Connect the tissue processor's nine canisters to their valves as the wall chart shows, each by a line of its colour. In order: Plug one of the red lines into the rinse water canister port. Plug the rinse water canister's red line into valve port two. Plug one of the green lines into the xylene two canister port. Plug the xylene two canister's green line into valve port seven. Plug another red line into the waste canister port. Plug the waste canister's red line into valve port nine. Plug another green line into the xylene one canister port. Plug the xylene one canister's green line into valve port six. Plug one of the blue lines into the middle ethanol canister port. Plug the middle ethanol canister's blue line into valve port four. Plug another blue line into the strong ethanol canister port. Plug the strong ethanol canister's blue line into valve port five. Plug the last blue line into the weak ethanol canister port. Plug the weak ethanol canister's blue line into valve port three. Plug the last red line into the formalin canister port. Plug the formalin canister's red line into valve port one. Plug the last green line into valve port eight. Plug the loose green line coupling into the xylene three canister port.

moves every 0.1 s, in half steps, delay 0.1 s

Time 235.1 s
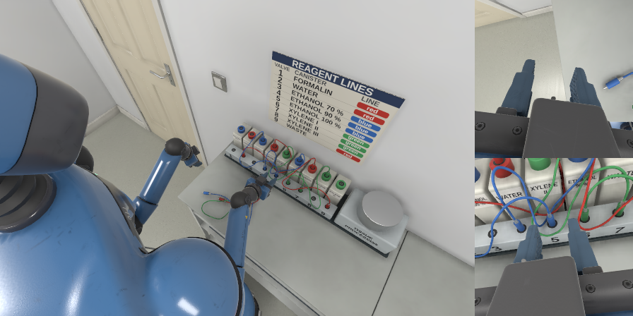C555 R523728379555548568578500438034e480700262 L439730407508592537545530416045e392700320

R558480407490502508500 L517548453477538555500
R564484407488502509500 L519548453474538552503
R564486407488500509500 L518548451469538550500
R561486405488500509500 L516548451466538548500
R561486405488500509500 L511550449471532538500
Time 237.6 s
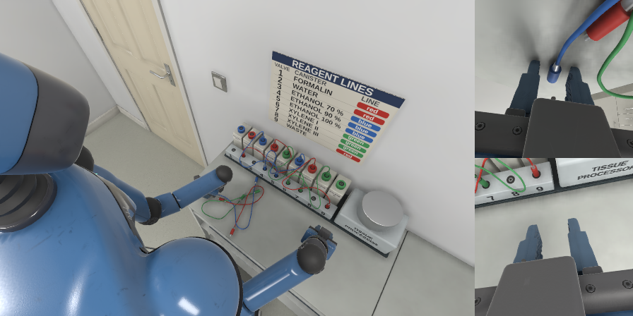C555 R563717316542574552578500437034e470699253 L446764382454588509480500402034e408698333

hold
hold
hold
hold
hold
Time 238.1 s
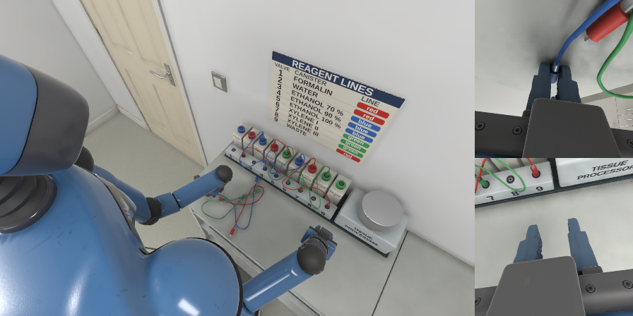C555 R563717316542574552578500437034e470699253 L446764382454588509481500402012e408698333

hold
L499486498498502494500
L504460499497502486500
L523430500495500470500
L544414497492498454500
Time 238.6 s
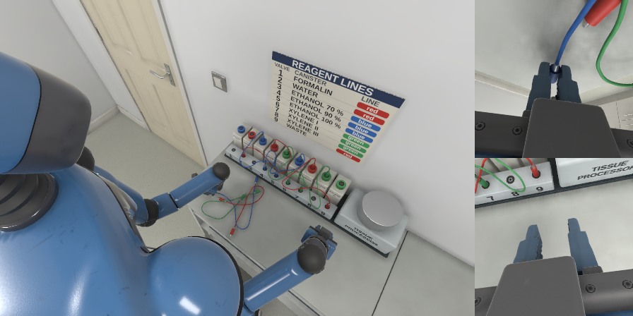C555 R563717316542574552578500437034e470699253 L449756382466594507480500402012e404699331

L567414493490498442500
L588420491489498434500
L595420493487498430500
L593416494487500428500
L583408495488500432500
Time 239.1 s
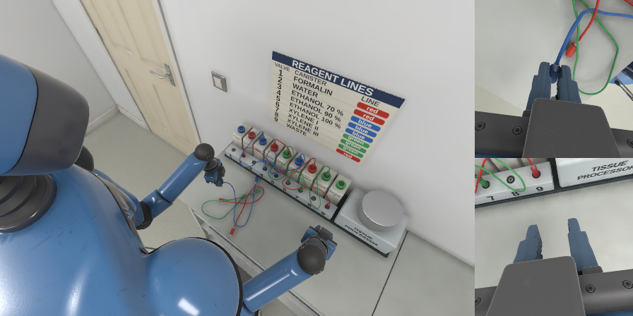C555 R563717316542574552578500437034e470699253 L471734380526597497482502402012e400699330

L573400495489498436500
L559394493490498442500
L547388494490500448500
L533382498492500454500
L523380500492500460500
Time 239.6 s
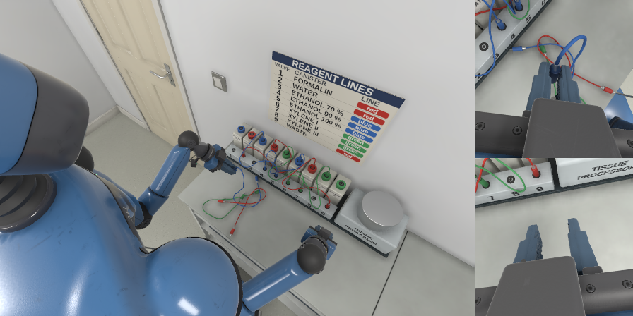C555 R563717316542574552578500437034e470699253 L486704379570571490484502401012e400699330

L517378500493500462500
L515380499493500464500
L515380499493500464500
L515380499493500464500
L513378500493500464500
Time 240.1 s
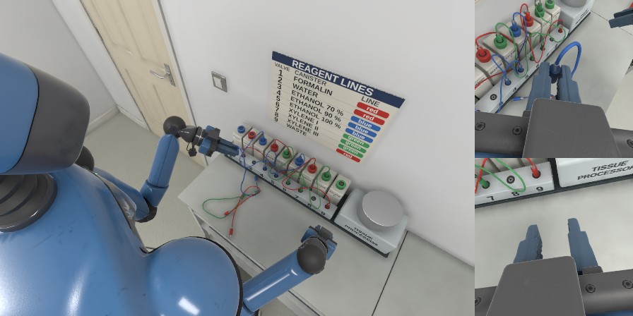C555 R563717316542574552578500437034e470699253 L490670379590542486484501401012e404698337

L513380500493500464500
L511386500494500466500
L505398502494500470500
L490424508496500476500
L476454515496500484500
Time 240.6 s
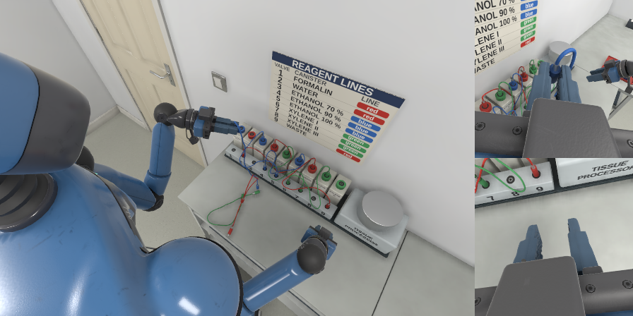C555 R563717316542574552578500437034e470699253 L491642380598515485485500401012e408696346

L466478519497500492500
L461492521499500496500
L461500521
L461504521
L463506520
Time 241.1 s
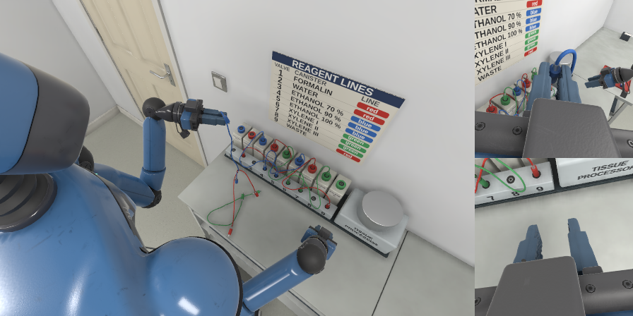C555 R563717316542574552578500437034e470699253 L481640385598510485485500401012e404696348

L463506520
L461504521
L461504521
L463506520
L463510520
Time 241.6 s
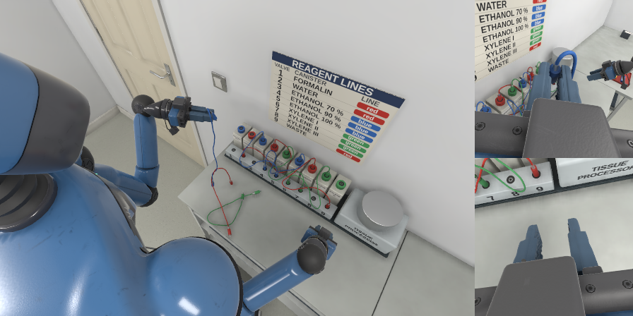C555 R563717316542574552578500437034e470699253 L470641391598510485485500401012e401696350

L468524516501498502500
L475540513499498504500
L486564507498496507500
L495586504497492510500
L503596508497488514500
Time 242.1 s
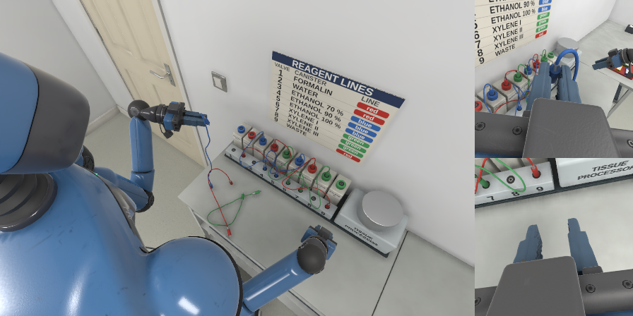C555 R563717316542574552578500437034e470699253 L464655394598515488488498401012e397698341

L509596518496484518500
L519590546494474525500
L528586573492464531500
L533582584492456531500
L534578588493452528500
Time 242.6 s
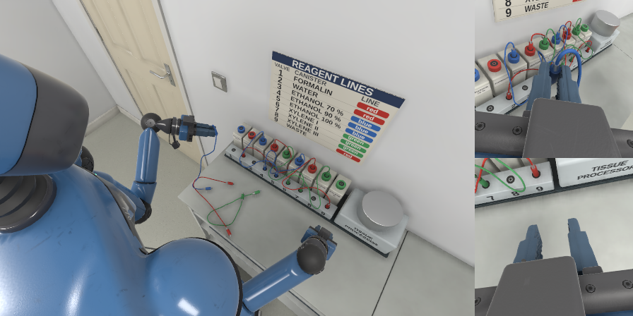C555 R563717316542574552578500437034e470699253 L470680408592537512516492402012e398699335

L534576588496448523500
L534576588498446518500
L534576588502446512500
L534574588507446508500
L534570583508450504500
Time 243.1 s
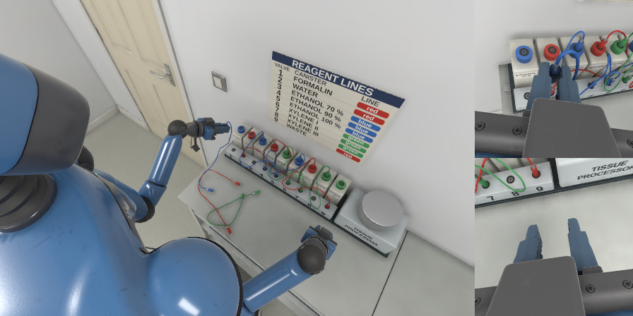C555 R563717316542574552578500437034e470699253 L479702432569550552561497421012e401699336

L537560578508458499500
L540548569508472497500
L541536560506484498500
L535524549
L528514537
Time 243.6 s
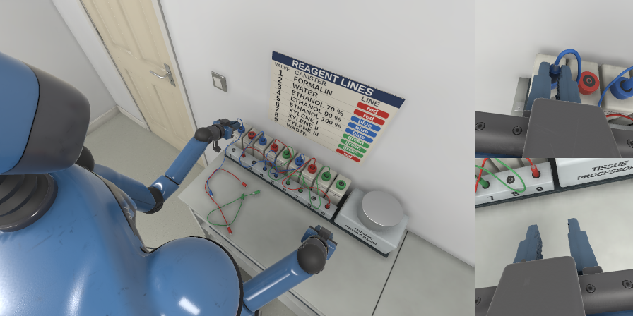C555 R563717316542574552578500437034e470699253 L490715450556547569578501437012e410696345

L515504518
L504500505
L500498500
hold
hold
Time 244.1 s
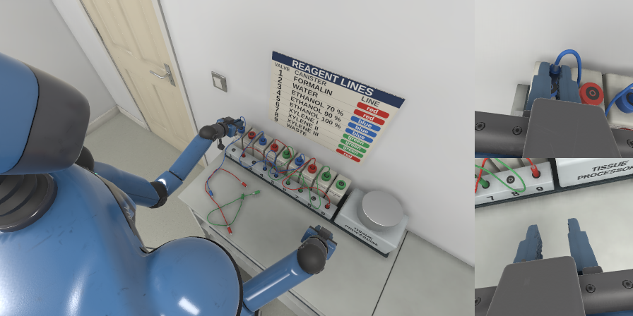C555 R563717316542574552578500437034e470699253 L491716452556547569578500437012e412695347

hold
L502498499
L502498499
hold
hold
L492490484502494499500
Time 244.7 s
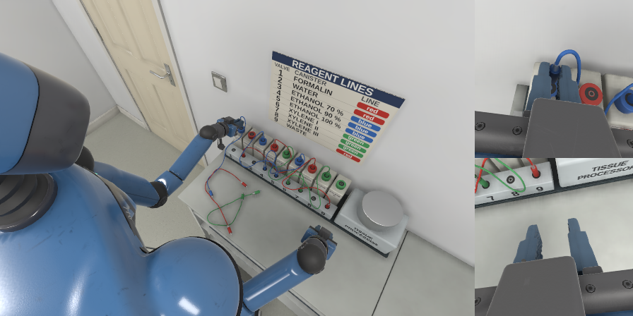C555 R563717316542574552578500437034e470699253 L492716452556547569578500437012e412695348

L481478464504488499500
L469466439506486500500
L458456419508486499500
L452448409508484497500
L451446405508484497500
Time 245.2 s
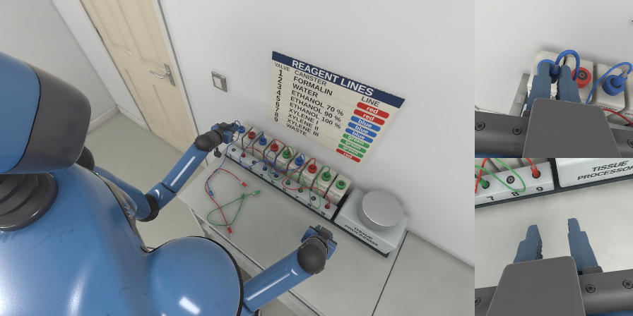C555 R563717316542574552578500437034e470699253 L483706434547542578585502447012e402699332

L451446405508486497500
L453446406508486497500
L456442408509486497500
L456436409511484496500
L466424417513482495500
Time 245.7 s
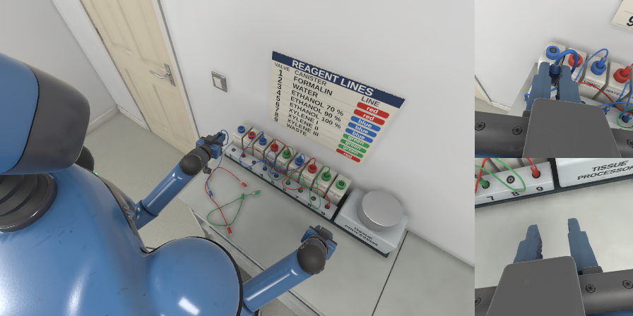C555 R563717316542574552578500437034e470699253 L470690409537534587592503460012e385699319

L478412427515480495500
L496400448517478494500
L512388468520478491500
L524384478520480491500
L530384483516486492500
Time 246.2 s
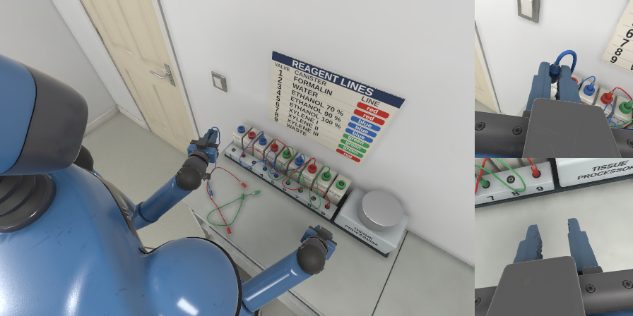C555 R563717316542574552578500437034e470699253 L469663395521517596598501479012e394700325

L532382482511496496500
L531384480506504498500
L532384476502510499500
L531384474500514500500
L533386473500516500500
